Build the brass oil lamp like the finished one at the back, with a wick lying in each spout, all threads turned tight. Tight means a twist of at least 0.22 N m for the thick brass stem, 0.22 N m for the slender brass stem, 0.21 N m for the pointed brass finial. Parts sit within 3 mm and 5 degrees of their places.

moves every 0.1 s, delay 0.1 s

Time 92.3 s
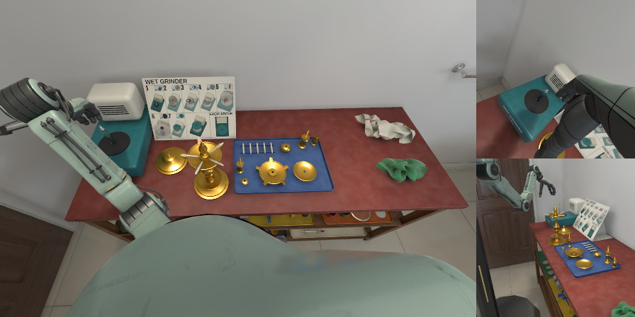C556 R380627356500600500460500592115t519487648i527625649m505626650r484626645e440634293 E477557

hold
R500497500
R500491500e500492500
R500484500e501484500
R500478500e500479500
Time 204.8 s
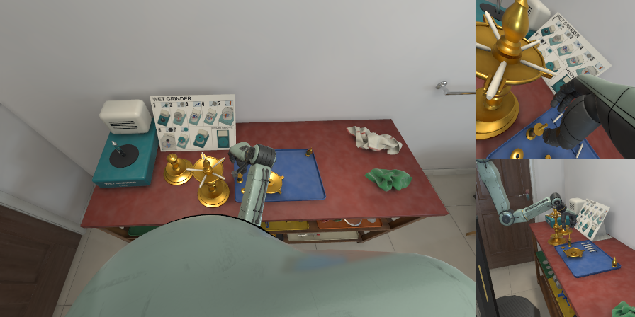C556 R501697370499600501452499588048t520523648i531590650m508590650r486548579e500664264 E477557

R500508500
hold
R500500500
hold
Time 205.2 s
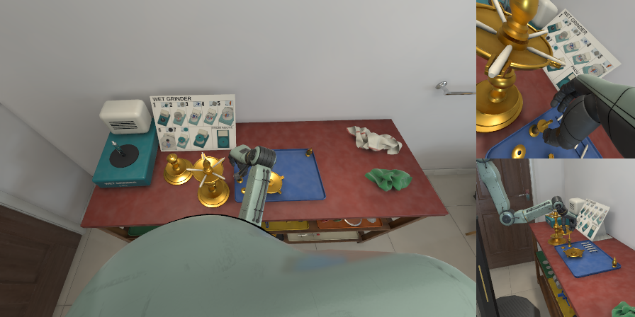C556 R501702370500600500449500586048t520523648i531590650m508590650r486548579e500664265 E477557

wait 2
R502508500
R503518501
R502525501
R502527501
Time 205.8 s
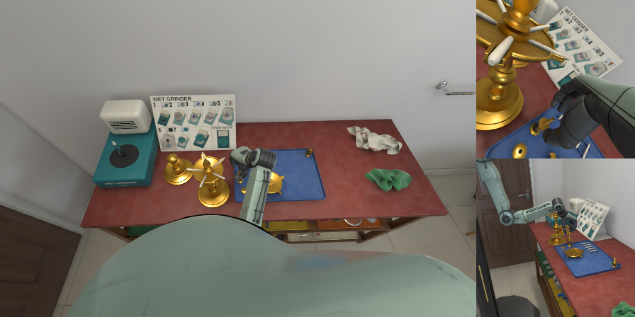C556 R502706370500600500449500586048t520523648i531590650m508590650r486548579e500664265 E477557

R501526500500500500500
R500522499
R500517499
R500513500
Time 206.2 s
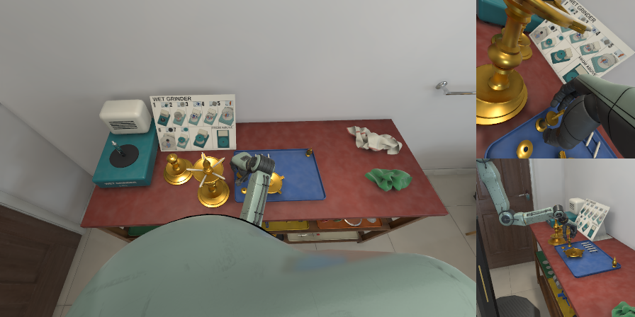C556 R502717370500600500449500586048t520523648i531590650m508590650r486548579e500664264 E477557

R500507500
hold
hold
Rt500502500i500498500m500499500
Rt500505500i500495500m500496500
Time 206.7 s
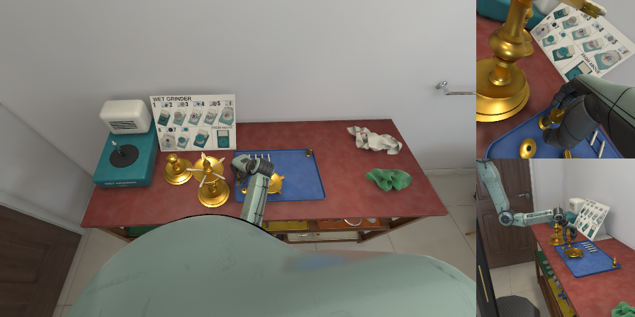C556 R502720370500600500449500586048t520523648i531589650m508590650r486548579e500664264 E477557

hold
Rt500504500i500495500m500496500
Rt500503500i500495500m500496500
Rt500503500i500495500m500496500
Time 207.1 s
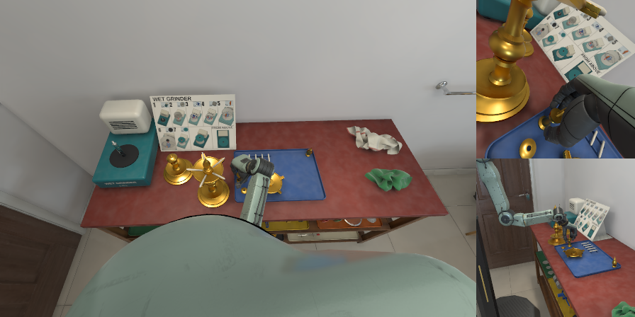C556 R502720370500600500449500586038t520527648i531584650m508585649r486548579e500664263 E477557

Rt500503500i500495500m500496500
Rt500503500i500495500m500496500
Rt499503500i500495500m500496500
Rt499504500i500495500m500496500
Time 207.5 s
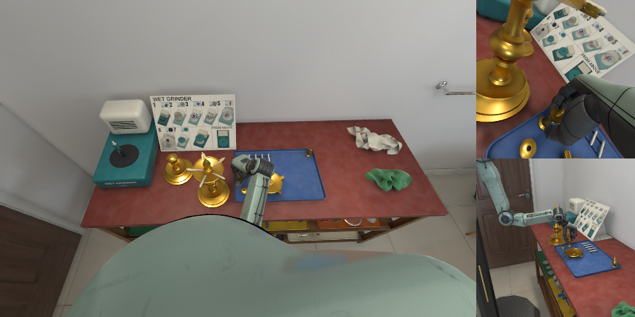C556 R502720370500600500449500586029t520531648i531578650m508580650r486548579e500664264 E477557

Rt500504500i500495500m500496500
Rt500504500i500501500m500496500
Rt500504500m500496500
Rt500504500i500502500m500496500
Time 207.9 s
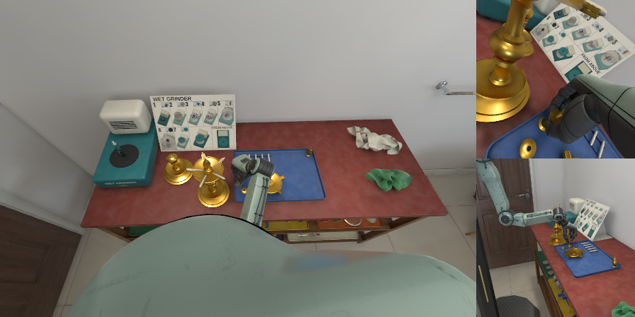C556 R502720370500600500449500586021t520535649i531575650m508576650r486548579e500664264 E477557

Rt500501500i500497500m500500499
Rt500504499i500495499m500498499r500500498
Rt500507498i499494499m500497499r500500496
R500497500m500496499
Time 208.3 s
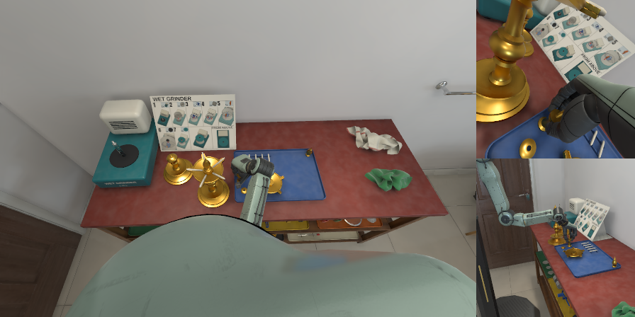C556 R502720370500600500449500586019t520536649i531574650m508575649r487548578e500664264 E477557

R500494500t501508498i499496499m500496499r500500496
R500489500m500495498r500500497
R500485500i500495498r500500497
R499480501500497500500r500501497
